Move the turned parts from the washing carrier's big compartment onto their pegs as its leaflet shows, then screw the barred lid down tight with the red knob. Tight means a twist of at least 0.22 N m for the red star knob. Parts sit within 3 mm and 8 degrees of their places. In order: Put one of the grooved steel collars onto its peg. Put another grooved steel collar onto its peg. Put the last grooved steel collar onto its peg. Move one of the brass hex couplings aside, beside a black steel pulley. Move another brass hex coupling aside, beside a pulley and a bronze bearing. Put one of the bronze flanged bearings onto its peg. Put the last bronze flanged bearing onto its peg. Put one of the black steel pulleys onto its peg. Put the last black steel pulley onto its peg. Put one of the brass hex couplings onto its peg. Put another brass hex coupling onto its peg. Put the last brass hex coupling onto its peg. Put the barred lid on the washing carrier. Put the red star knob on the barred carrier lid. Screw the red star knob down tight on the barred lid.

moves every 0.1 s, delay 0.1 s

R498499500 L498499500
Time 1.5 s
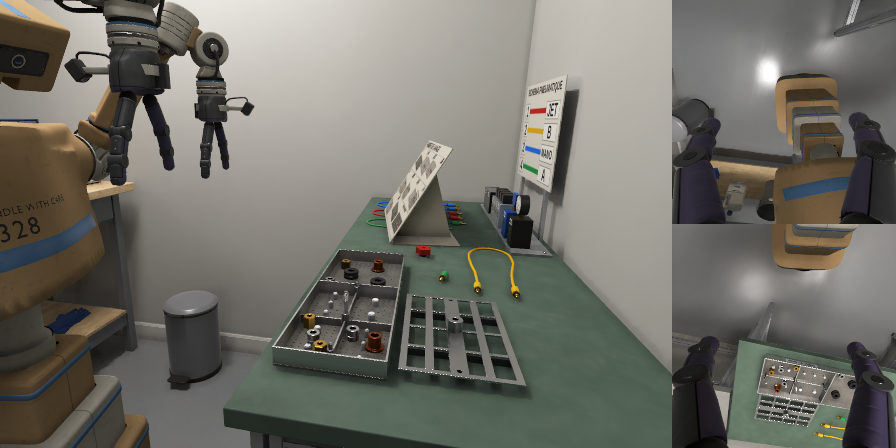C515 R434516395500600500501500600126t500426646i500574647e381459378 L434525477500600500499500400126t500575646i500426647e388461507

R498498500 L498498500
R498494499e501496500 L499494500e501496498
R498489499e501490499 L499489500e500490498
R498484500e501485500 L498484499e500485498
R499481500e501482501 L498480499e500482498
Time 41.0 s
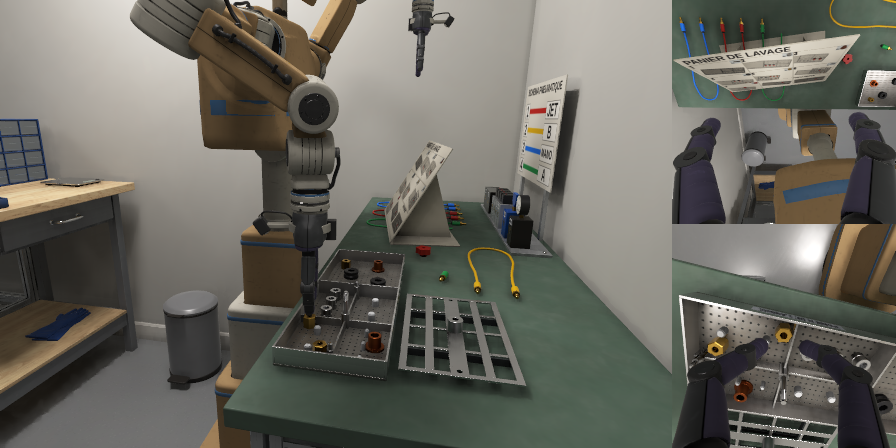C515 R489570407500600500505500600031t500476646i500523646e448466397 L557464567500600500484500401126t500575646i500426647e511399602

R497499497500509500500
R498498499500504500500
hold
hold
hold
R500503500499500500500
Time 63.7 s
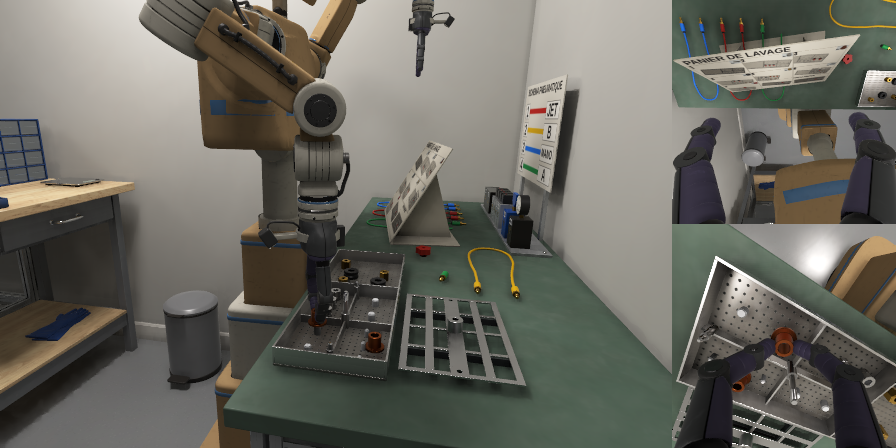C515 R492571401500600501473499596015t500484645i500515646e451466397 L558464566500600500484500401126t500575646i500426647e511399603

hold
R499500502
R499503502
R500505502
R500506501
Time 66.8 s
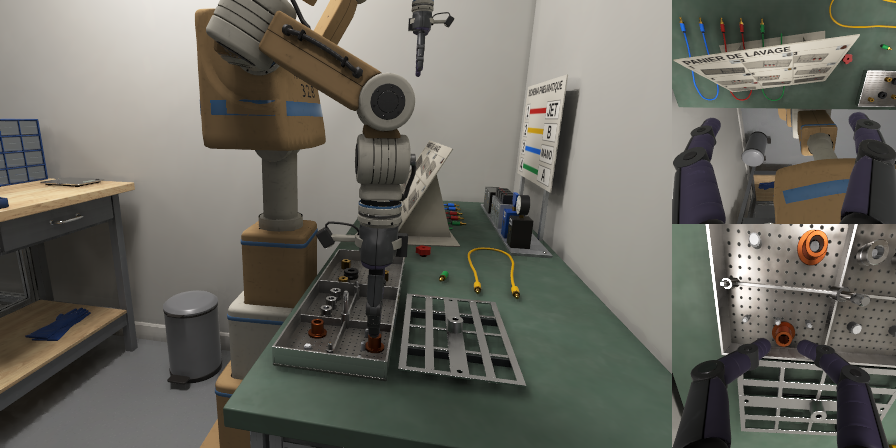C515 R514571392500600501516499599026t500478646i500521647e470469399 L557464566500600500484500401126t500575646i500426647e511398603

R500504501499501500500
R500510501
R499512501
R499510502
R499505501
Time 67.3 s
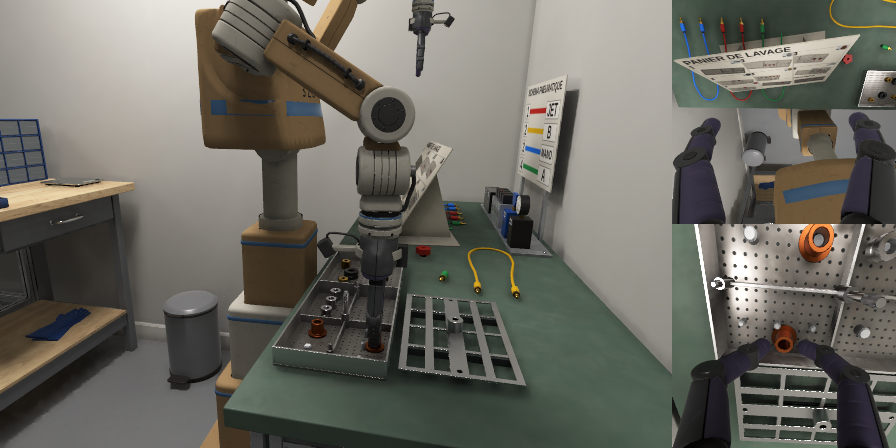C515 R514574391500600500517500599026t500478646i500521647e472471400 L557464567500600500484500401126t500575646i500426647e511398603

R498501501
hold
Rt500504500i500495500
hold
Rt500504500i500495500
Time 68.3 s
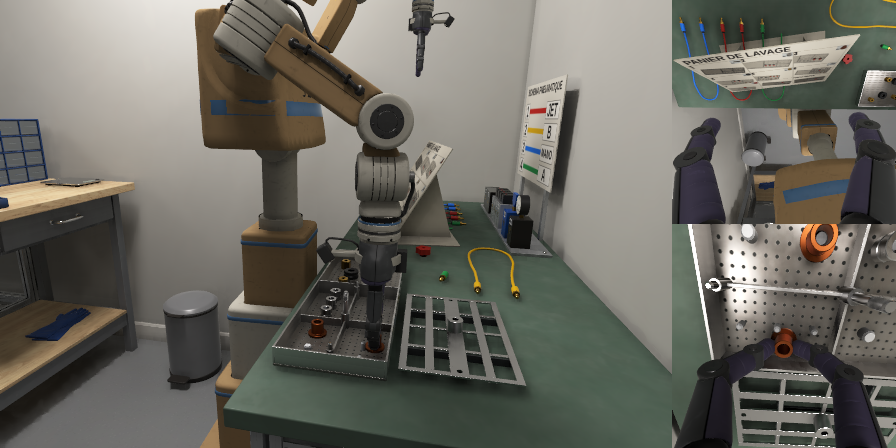C515 R514576391500600500517500599014t500484645i500514646e473471400 L557464566500600500484500401126t500575646i500426647e511398603

Rt500513495i500480492
hold
Ri500481492
R499496501t500512496i500483493
R499488501t500511496i500484493
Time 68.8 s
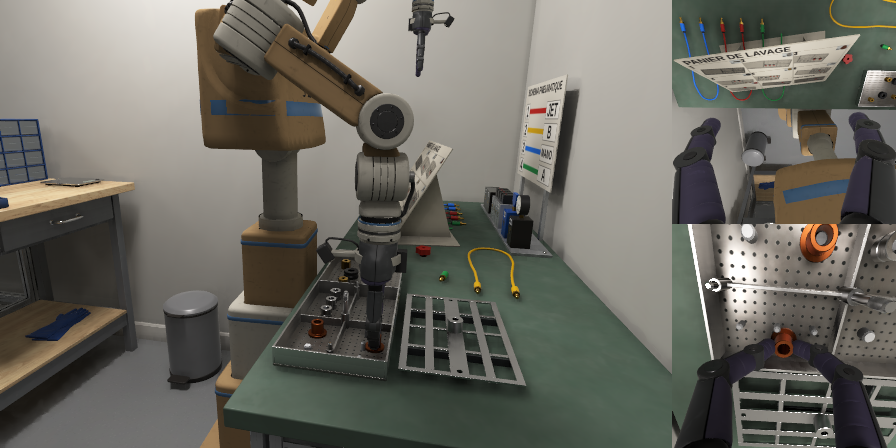C515 R514576391500600500517500599014t500484645i500515646e473472400 L557464567500600500484500401126t500575646i500426647e511398603

R498481501500499499500t500510496i500485494
R492482500500495500500i500486495
R485487499500490500500t500509497i500488495
R479492499500486500500t500508497
R476496498500484500500t500507497i500489496
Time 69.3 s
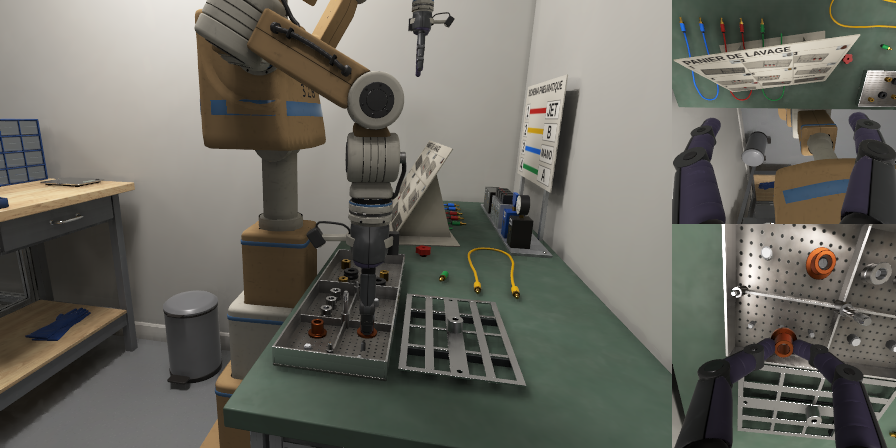C515 R510570391500600500507500600015t500484646i500515646e467468399 L557464567500600500484500401126t500575646i500426647e511398603

R475498498500482500500i500490496
R475499498500482500500
R474498498500482500500
R475498498500483501500t500508497i500488495
R478498498500484501500t500509497i500487495
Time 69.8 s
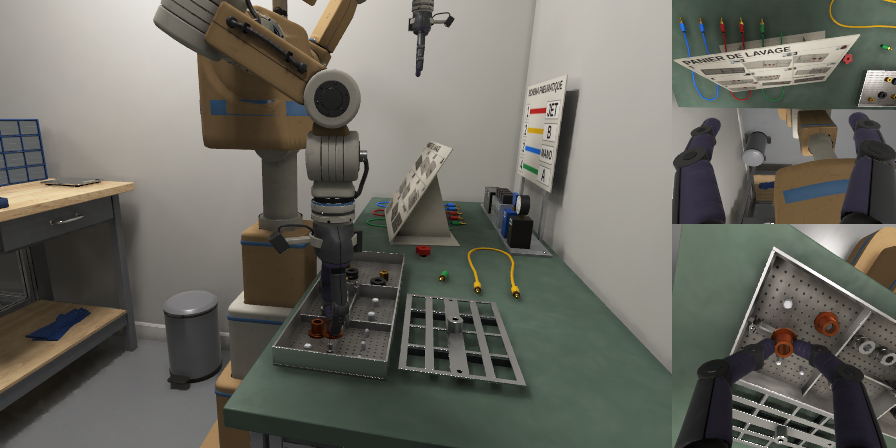C515 R498570389501600500478500597015t500484645i500515646e455466397 L557464566500600500484500401126t500575646i500426647e511399603

R481499498500486500500
R486502499500490500500
R490504500500495500500
R494503500
hold
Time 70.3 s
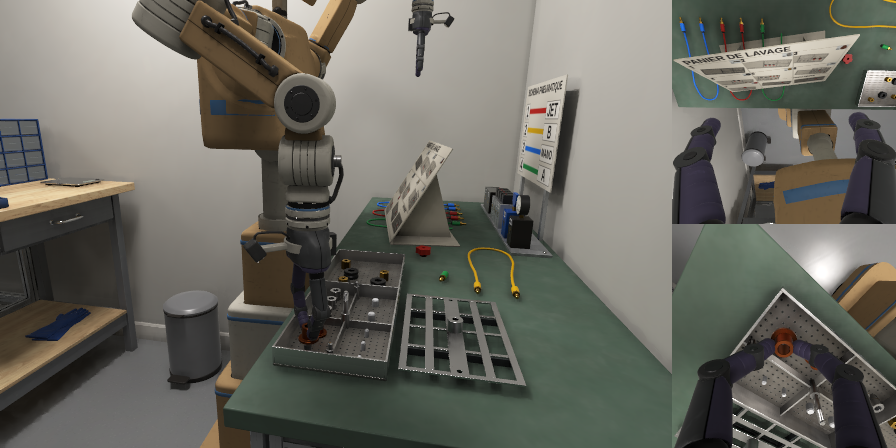C515 R489571388500600500457500590015t500484646i500515646e449466397 L557464567500600500484500401126t500575646i500426647e511399603

Rt500508497i500489496
hold
Rt500507497
R499503501
R499507501
R499509502t500508497
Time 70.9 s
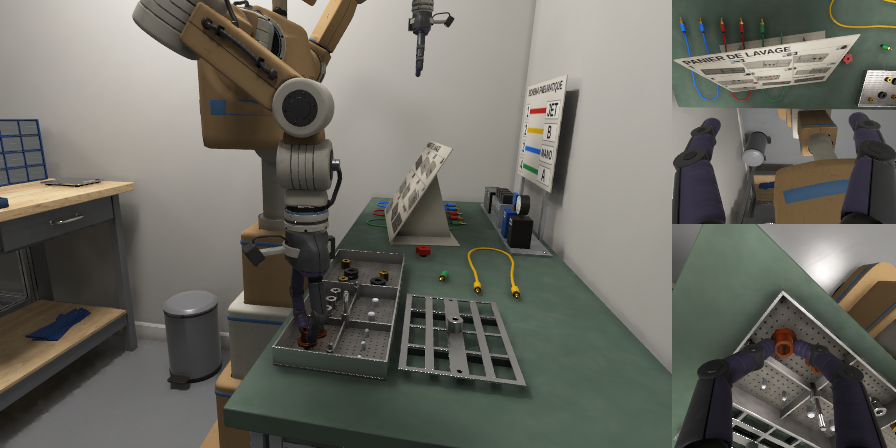C515 R489572388500600500457500590015t500484645i500515646e449466397 L557464567500600500484500401126t500575646i500426647e511399603

R499508502t500506498i500491497
R499504501t500502499i500497499
R499500501t500499500i500501500
Rt500497500i500503500
Rt500496500i500504500
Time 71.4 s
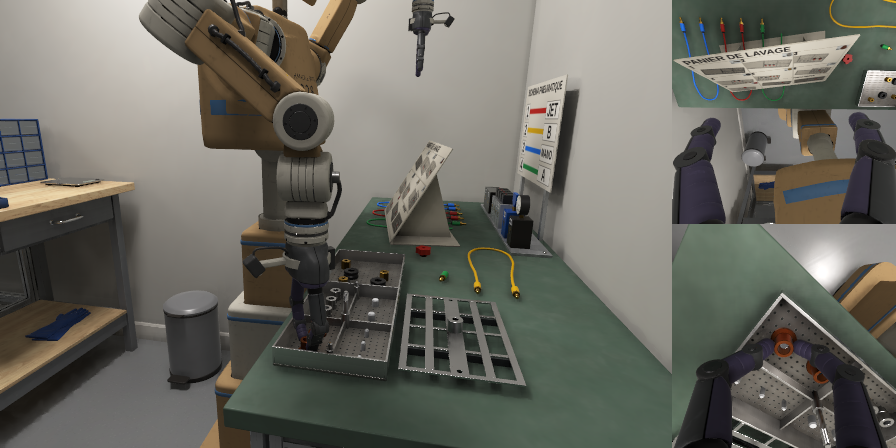C515 R489576388500600500457500590018t500482646i500517647e451467397 L557464566500600500484500401126t500575646i500426647e511399603

hold
Ri500503500
hold
R499497501t500499500
R499488502
R500478505
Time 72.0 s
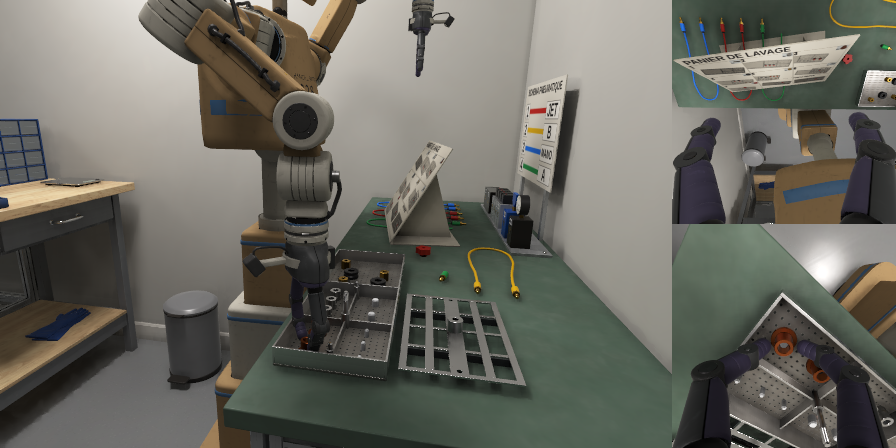C515 R489575388500600500457500590026t500478646i500521647e451467397 L557464566500600500484500401126t500575646i500426647e511399603

R503474519500499500500
R507474533500498500500t500494500i500506500
R510483543500497500500
R511492549501496500500i500505500
R512497553501496501500
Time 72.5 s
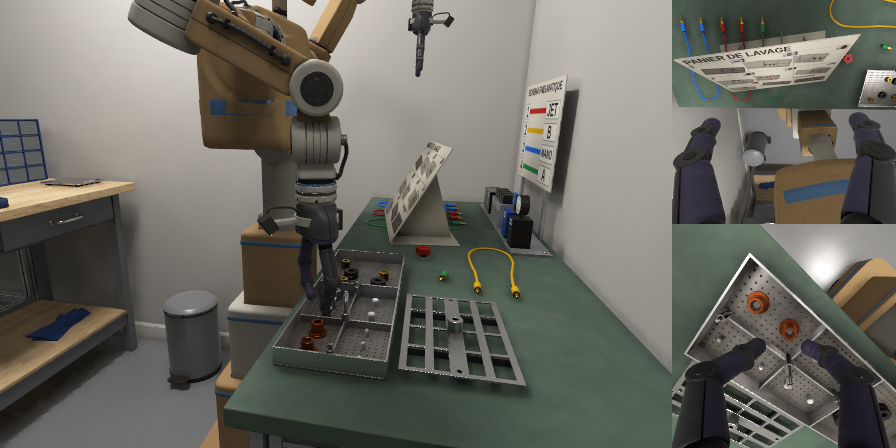C515 R493565402501600499454501589036t500473646i500526647e447465397 L557464567500600500484500401126t500575646i500426647e511399603

R512498553501496501500
R511499553500496500500e537504502
R511499552500497500500e542502504
R512498552501497500500
R511498551501496500500
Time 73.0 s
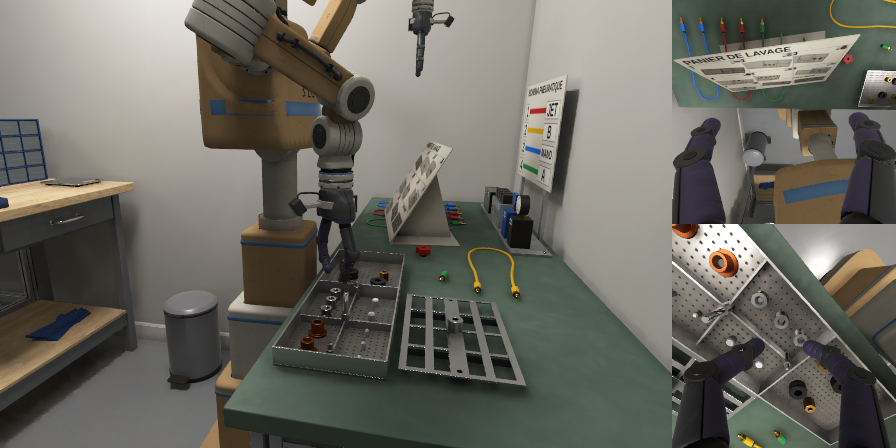C515 R500565430500600499448501586038t500472646i500527647e464467398 L557464567500600500484500401126t500575646i500426647e511399603

R511498551501496500500
R511499553501497500500
R511502550500497500500
R509505545500497500500e547509532
R506510530500498500500
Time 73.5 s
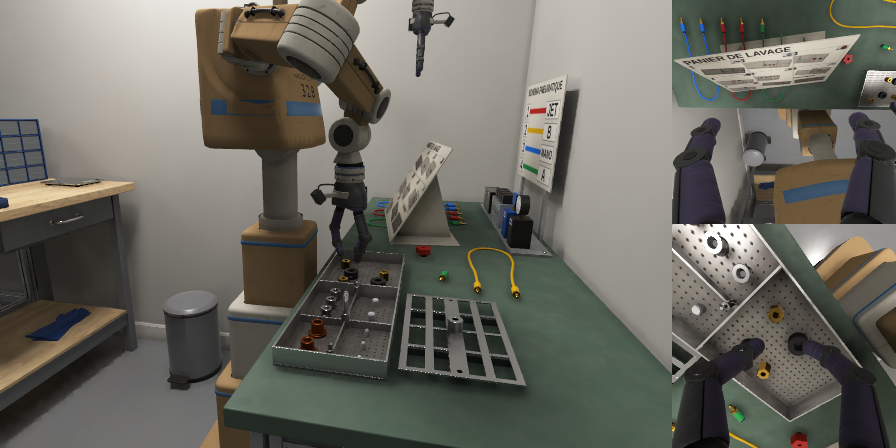C515 R506566456500600500443500582038t500472646i500527647e491472409 L557464567500600500484500401126t500575646i500426647e511398603

R502513513
R500509505
hold
hold
hold
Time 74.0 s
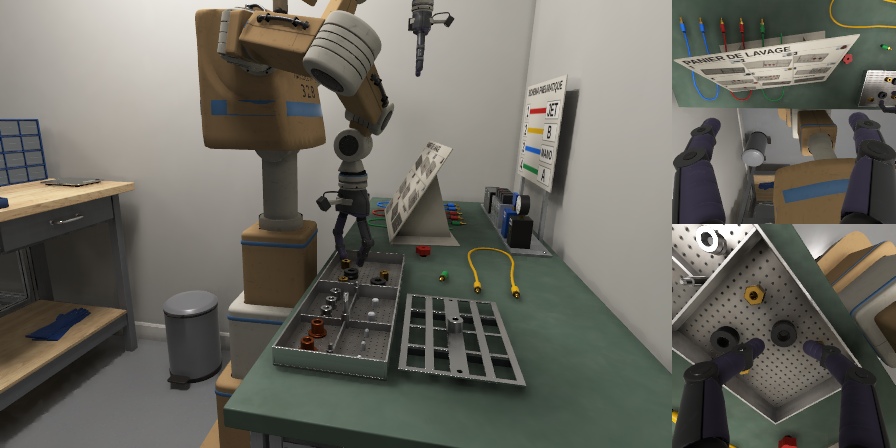C515 R508570462500600500442500581038t500472646i500527647e500476416 L557464566500600500484500401126t500575646i500426647e511399602

R499506501
R499514501
R499517501
R499514501
R499508501
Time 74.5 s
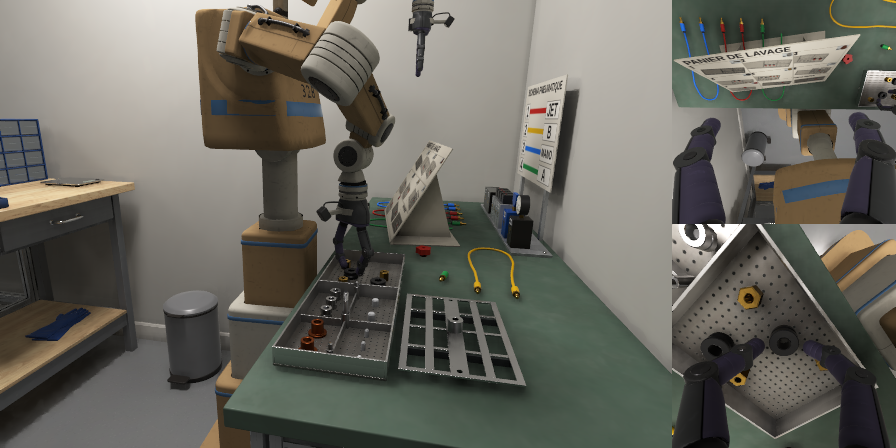C515 R508576462500600500442500581038t500472646i500527647e499479416 L557464567500600500484500401126t500575646i500426647e511399602

hold
hold
Rt500504500i500495500
hold
Rt500504500i500495500
Ri500496499
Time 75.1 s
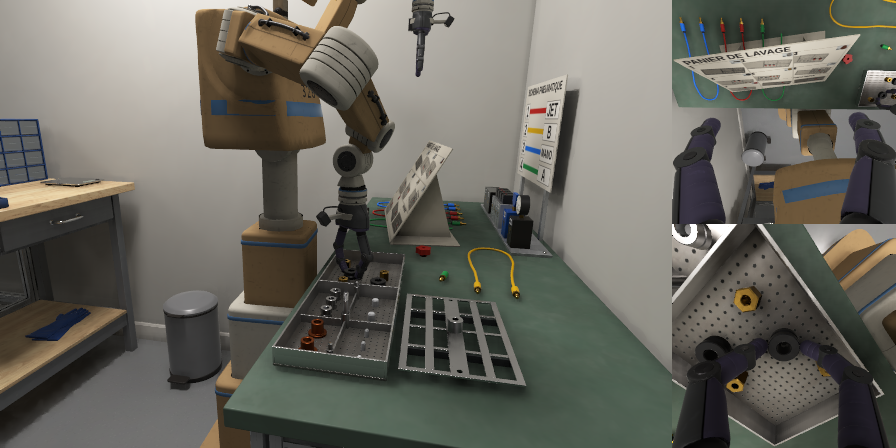C515 R508578462500600500442500581031t500476646i500523647e499481417 L557464567500600500484500401126t500575646i500426647e511399602

Rt500509498i500486496
Rt500515495i500477491
Rt500516494i500477490
Rt500514496i500480493
Rt500511497i500484495
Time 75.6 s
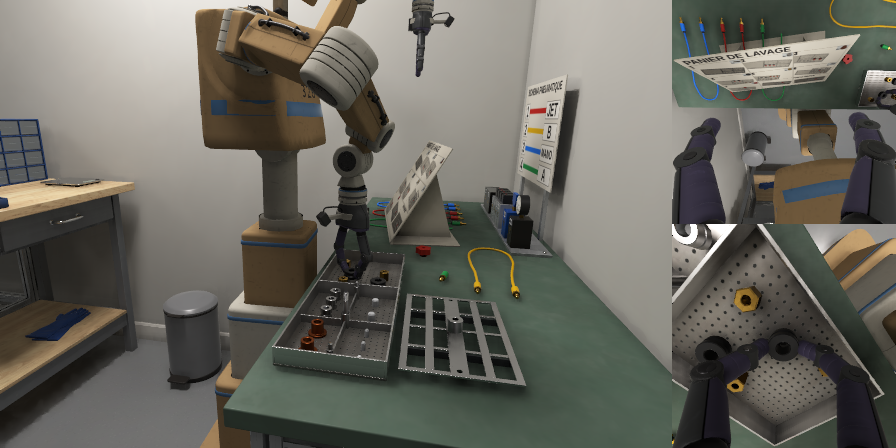C515 R508578462500600500442500581025t500478645i500520646e499481417 L557464567500600500484500401126t500575646i500426647e511399602

Rt500510497i500486496
Rt500508497i500488496
R499497501t500505499i500492498
R500489499t500504499i500494498
R500480495t500503499i500495499
R502474485t500503499i500496499
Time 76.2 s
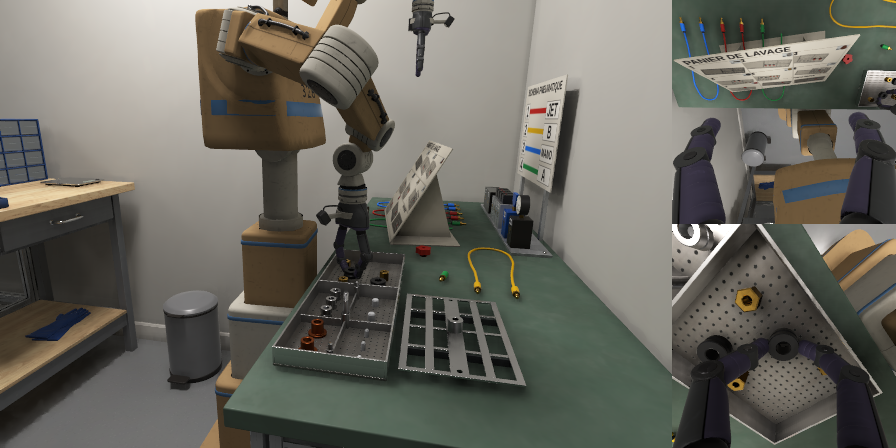C515 R508576461500600500442500581027t500477646i500521647e499480416 L557464567500600500484500401126t500575646i500426647e511399602

R504473473i500497499
R505480463t500502499
R505488457
R506493454t500503499i500495499
R507496453500500500500t500506499i500492498
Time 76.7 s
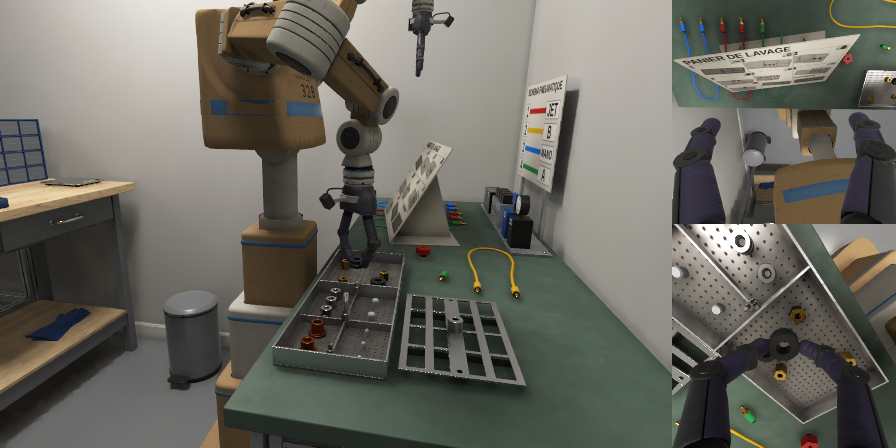C515 R510566445500600500442500581028t500477646i500522647e486470406 L557464567500600500484500401126t500575646i500426647e511399602

R507499453t500507498i500490497e477492490
R506501455i500491497e484494494
R506505458t500505499i500493498
R504511464t500503499i500494498
R502515476i500495498
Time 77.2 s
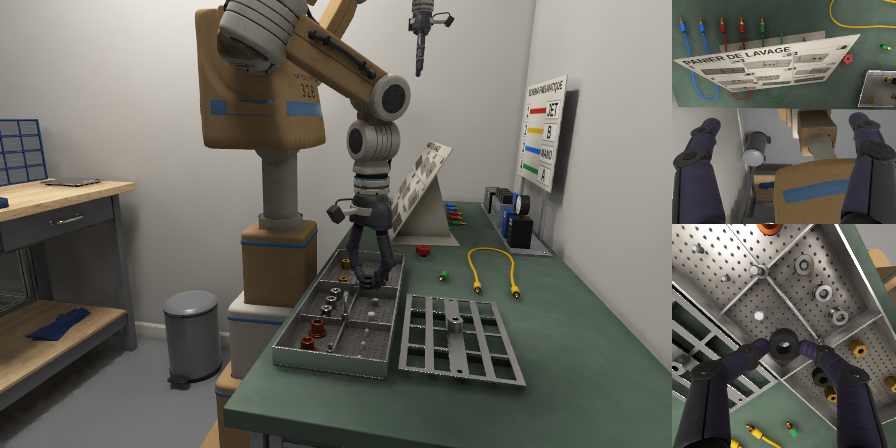C515 R514566423500600501442499581027t500478646i500521647e474467400 L557464567500600500484500401126t500575646i500426647e511398603

R501514490t500502499i500496499
R500508498t500503499
Rt500505499i500494499
Rt500506498i500492497
hold
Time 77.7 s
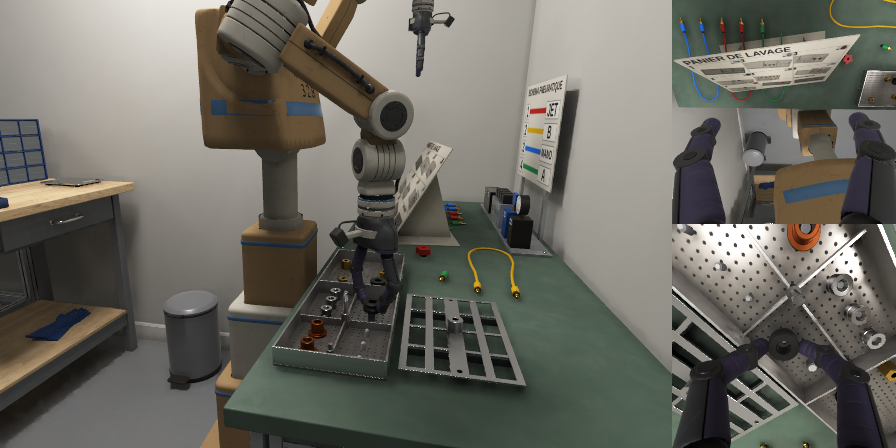C515 R515573414500600500442500581027t500477646i500521647e474469401 L557464567500600500484500401126t500575646i500426647e511398603

R499499501t500504499i500493498
R499503501
R499507501t500506498i500491497
R499508501
R498508502t500505499i500493499
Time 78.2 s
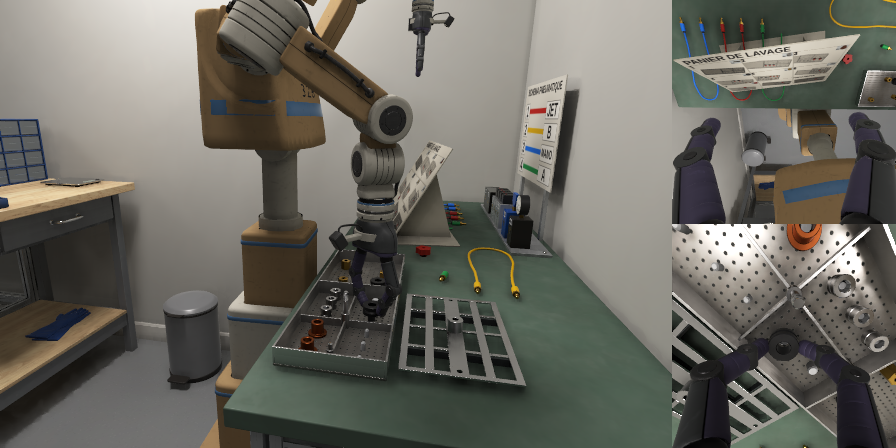C515 R515575414500600500442500581027t500478646i500521646e475470401 L557464566500600500484500401126t500575646i500426647e511398603

R499504502t500501500i500498500
R499500501t500499500i500501500
Rt500496500i500503500
Rt500495500i500505500
hold
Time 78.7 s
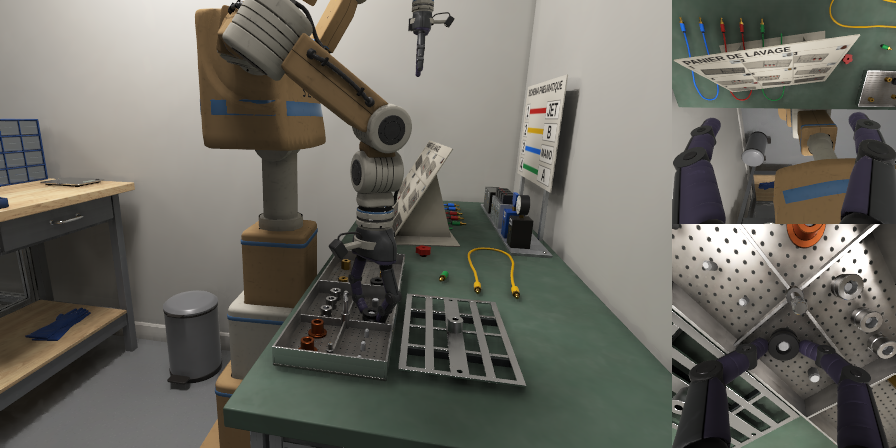C515 R515578414500600500442500581030t500476646i500523647e475472401 L557464567500600500484500401126t500575646i500426647e511398603

hold
hold
R499497501
R499490501
R500481503
R501474512500498500500
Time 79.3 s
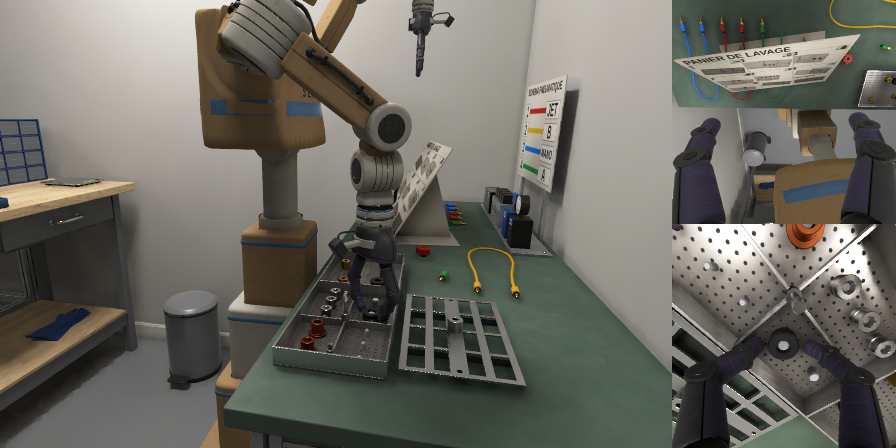C515 R515576414500600500442500581038t500472646i500527647e475471401 L557464566500600500484500401126t500575646i500426647e511398603

R503474523500496501500
R505482535500493501500
R506492543500490500500e527498510
R507497546500489500500e531501513
R507498547500490500500e534504517
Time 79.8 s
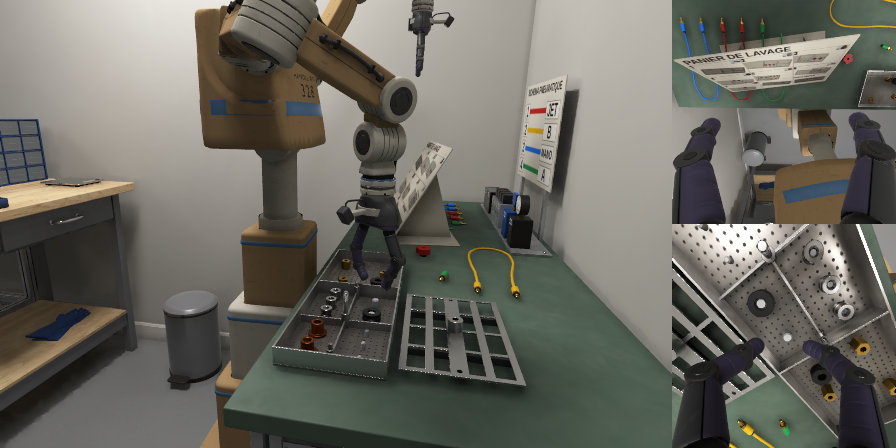C515 R517567427500600500434500575038t500472646i500527647e479468402 L557464567500600500484500401126t500575646i500426647e511399603

R505499544500490501500
R505501539501491500500
R503506527501494500500
R501510512
R499507504
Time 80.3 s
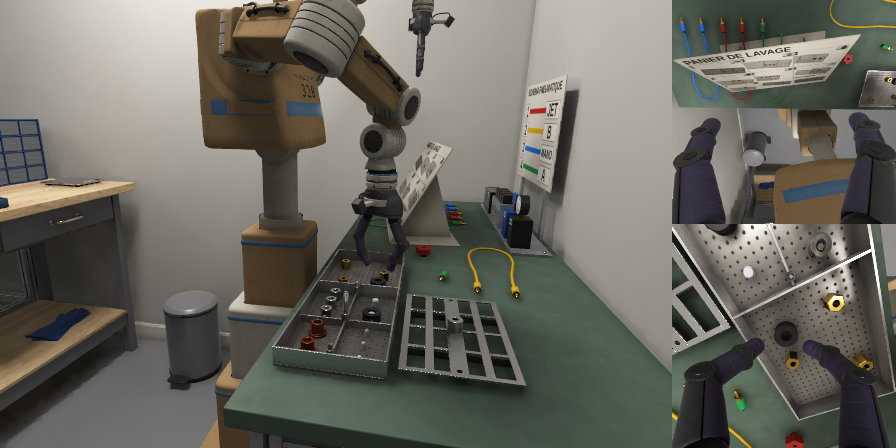C515 R521568448500600500423500563038t500472646i500527647e494471410 L557464567500600500484500401126t500575646i500426647e511398603

hold
R499499501
hold
R499500501
R500506501
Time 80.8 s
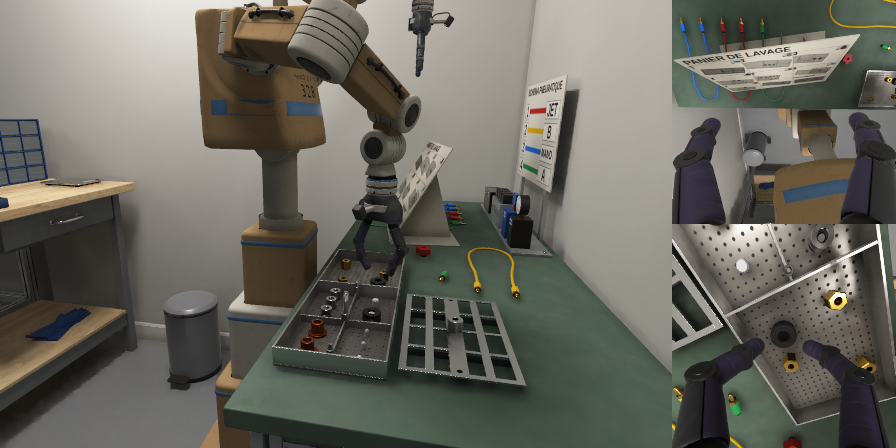C515 R521570448500600500422499563038t500472646i500527647e495472411 L557464566500600500484500401126t500575646i500426647e511398603

R500513501
R499515501
R499514501
R499508501
hold
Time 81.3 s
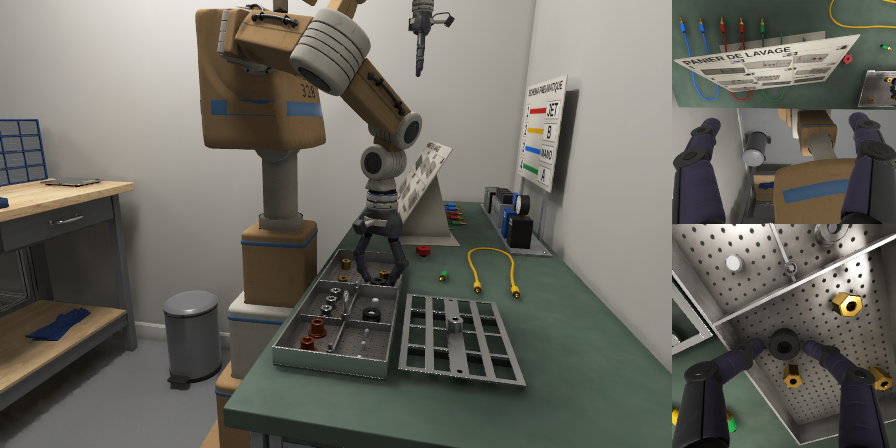C515 R521578448499600501423499563038t500472646i500527647e495476412 L557464566500600500484500401126t500575646i500426647e511398603

hold
Rt500505500i500494500
R500498501
Rt500505500
Rt500505498i500492497
Rt500508497i500486495
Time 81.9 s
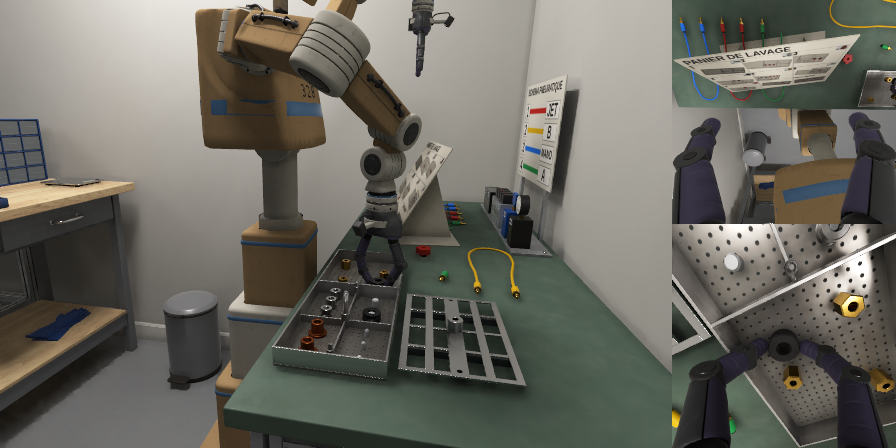C515 R521578448500600501423499563028t500477646i500522647e495476413 L557464567500600500484500401126t500575646i500426647e511398603

Ri500488496
Rt500508498i500487496
Rt500510497i500485495
hold
R499496501
R499488499
R499480497499500500500
R497478493499496500500
R497480489500491500500
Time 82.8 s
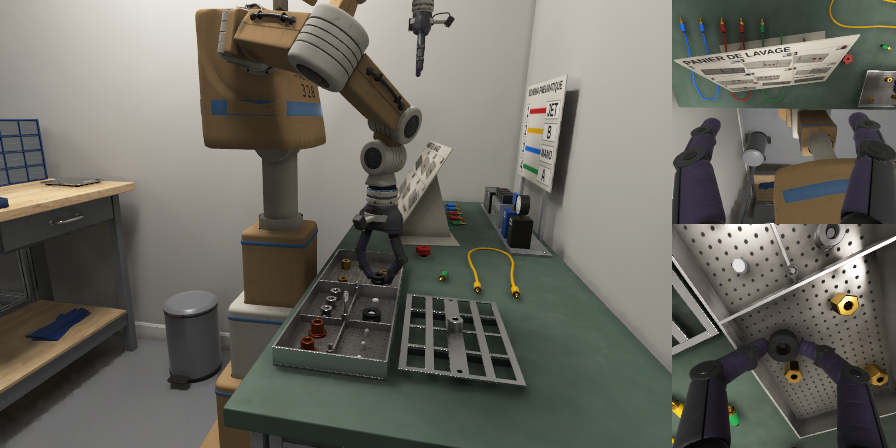C515 R521574447500600500422500563027t500477646i500521646e495474411 L557464566500600500484500401126t500575646i500426647e511398603

R497486489500486500500t500509498i500487496
R498492492500483500500
R498495494500482500500
R498496494500482500500t500508497i500488496
R498497493499482500500t500507498i500490497e498495498
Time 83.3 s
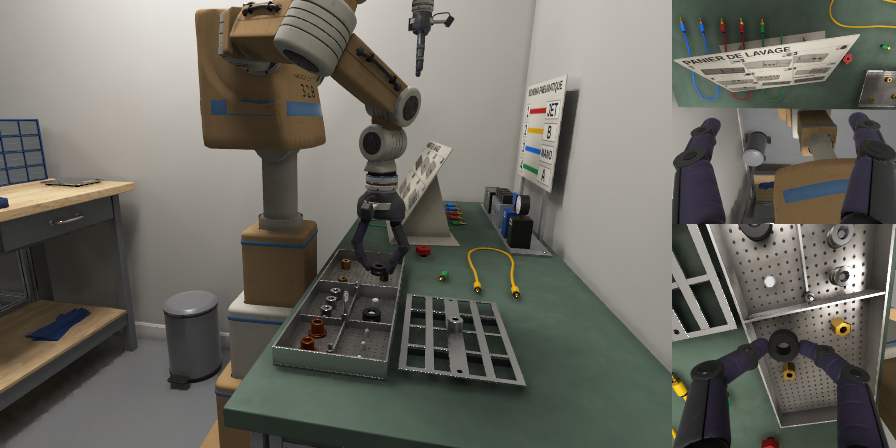C515 R520568442500600500409500542027t500477646i500521646e490470408 L557464566500600500484500401126t500575646i500426647e511398603

R498497492499482500500t500506498i500491497e498494498
R498497491500482500500
R497498490500482500500
R497498491500482500500
R497498492500482500500
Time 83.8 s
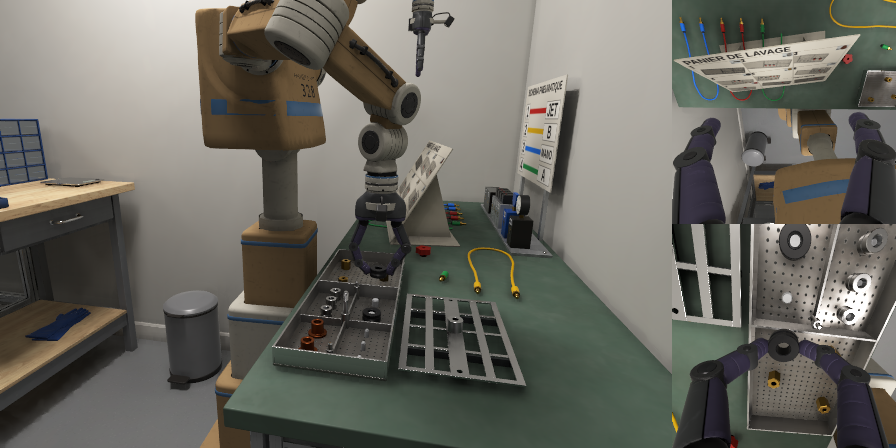C515 R519567437500600500400500509028t500477646i500521646e487468406 L557464567500600500484500401126t500575646i500426647e511398603

R498499492500482500500
R498500493500483499500
R498500494499482499500
R498500494499482500500
R498501492500484500500
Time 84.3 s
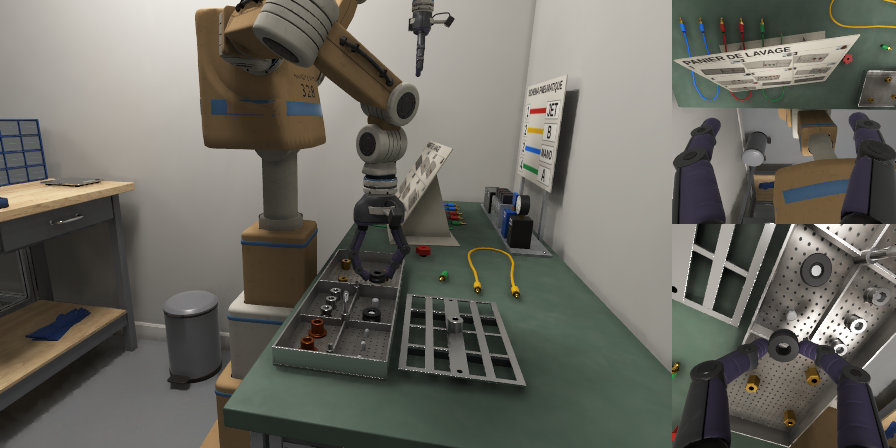C515 R518568432500600500403500476028t500477646i500521646e484467404 L557464566500600500484500401126t500575646i500426647e511398603

R497503490500486500500
R497508490500492500500
R497512492
R498508496
hold
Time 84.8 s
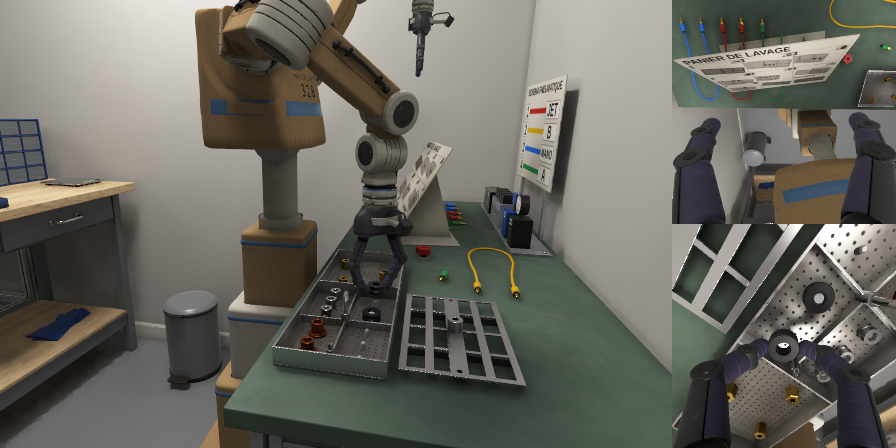C515 R518571428500600500410500457028t500477646i500521646e482469404 L557464566500600500484500401126t500575646i500426647e511398603

hold
hold
R500500502
R500503502
R500505502
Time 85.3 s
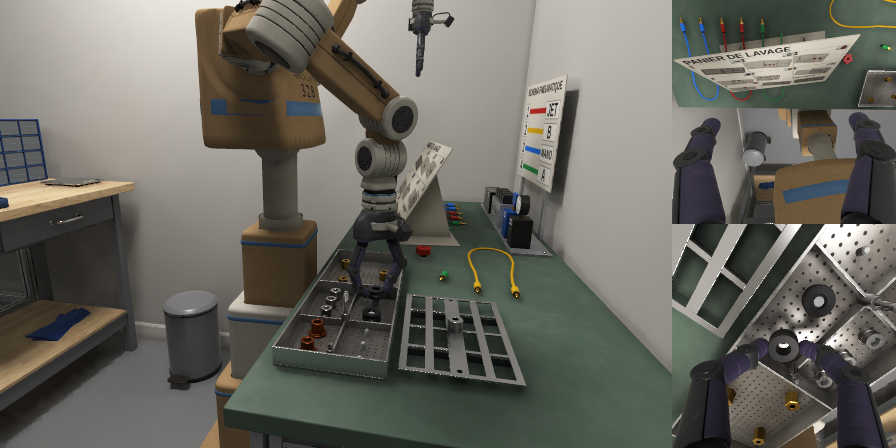C515 R518573427500600500410500457028t500477646i500521646e482469404 L557464567500600500484500401126t500575646i500426647e511398603

R499506502
R499506501
R499506501t500505498i500493498
Rt500502500i500497500
Rt500499500i500501500
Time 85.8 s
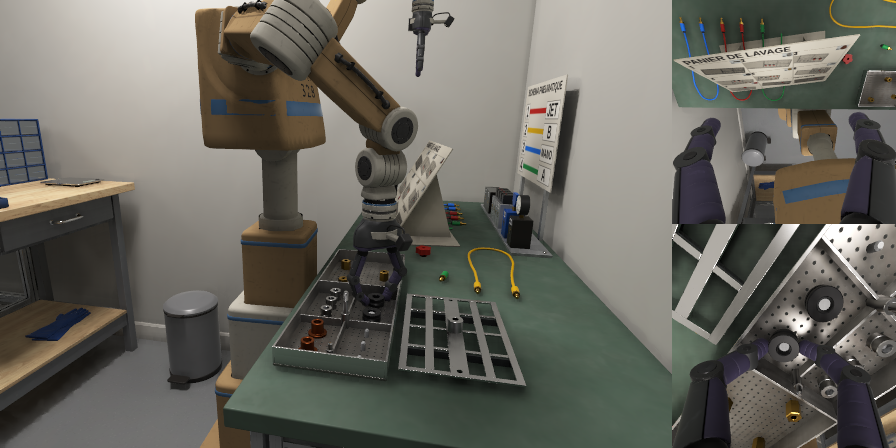C515 R518578427500600500410500457028t500477646i500522646e484471404 L557464566500600500484500401126t500575646i500426647e511398603

Rt500497500i500503500
Rt500496500i500504500
hold
Ri500503500
R499499501t500499500
R499497501
R499489501e502493500
